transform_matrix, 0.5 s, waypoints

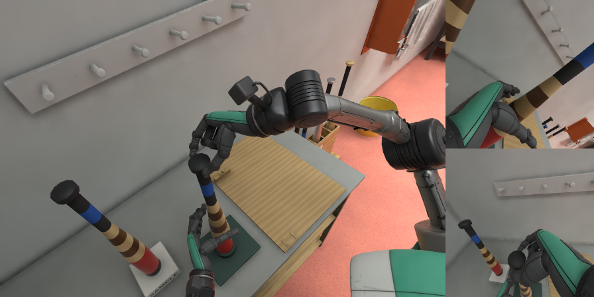R 539 59 487, 8 67 -74, 99 -13 0, 26, tips 17 18 124, 16 74 126, 7 45 63, -10 43 56, -22 42 51. L 536 60 229, 21 -97 -10, -98 -21 -1, 96, tips 15 12 123, 21 -104 125, 4 -106 125, -13 -107 122, -28 -104 102. Base. Camera 265 175 839, 57 -35 -75, -63 -77 -11
right matrix: 0.096 0.992 0.082 0.539 0.733 -0.126 0.669 0.059 0.674 -0.005 -0.739 0.487; gripper: 0.026; thumb: 0.017 0.018 0.124; index: 0.016 0.074 0.126; middle: 0.007 0.045 0.063; ring: -0.010 0.043 0.056; little: -0.022 0.042 0.051
left matrix: 0.017 -0.977 0.212 0.536 -0.101 -0.213 -0.972 0.060 0.995 -0.005 -0.102 0.229; gripper: 0.096; thumb: 0.015 0.012 0.123; index: 0.021 -0.104 0.125; middle: 0.004 -0.106 0.125; ring: -0.013 -0.107 0.122; little: -0.028 -0.104 0.102
base: 0.000 0.000 0.000

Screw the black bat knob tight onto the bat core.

right matrix: 0.099 0.992 0.080 0.537 0.732 -0.127 0.669 0.052 0.674 -0.008 -0.739 0.511; gripper: 0.050; thumb: 0.015 0.001 0.124; index: 0.015 0.093 0.126; middle: 0.007 0.043 0.071; ring: -0.010 0.040 0.063; little: -0.021 0.039 0.055
left matrix: 0.016 -0.977 0.211 0.516 -0.104 -0.211 -0.972 0.143 0.995 -0.006 -0.105 0.250; index: 0.021 -0.105 0.125; ring: -0.012 -0.107 0.122; little: -0.028 -0.104 0.103
